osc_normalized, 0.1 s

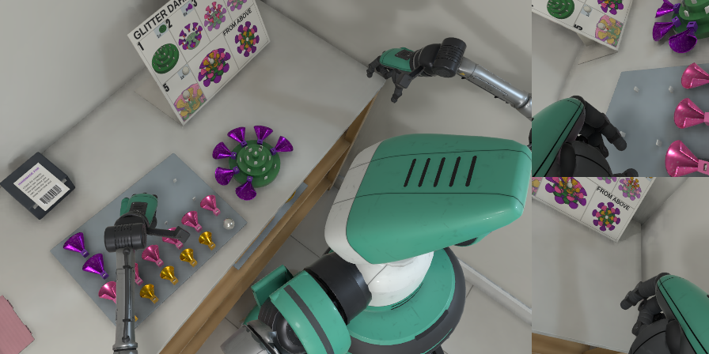R 387 -331 1033, -1 -1 -100, 100 -1 -1, 52, tips 15 1 125, 15 92 126, 6 43 74, -10 40 66, -22 39 59. L 448 310 903, 2 3 -100, -81 59 0, 12, tips 15 -28 124, 15 -66 125, 6 -44 74, -10 -40 66, -21 -39 59. Camera 27 384 1938, 31 -32 -89, -59 -80 8

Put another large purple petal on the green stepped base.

[0.000, 0.000, 0.000, 0.000, 0.000, 0.000, -0.08, 0.000, 0.000, 0.000, 0.000, 0.000, 0.000, 0.000, 0.000, 0.000, 0.000, 0.000, 0.000, 0.000, 0.000, 0.000, -0.023, 0.164, -0.001, -0.003, 0.006, -0.184, 0.76, 0.000, 0.000, 0.000, 0.000, 0.000, 0.000, 0.000, 0.000, 0.000, 0.000, 0.000, 0.000, 0.000, 0.000, 0.000]
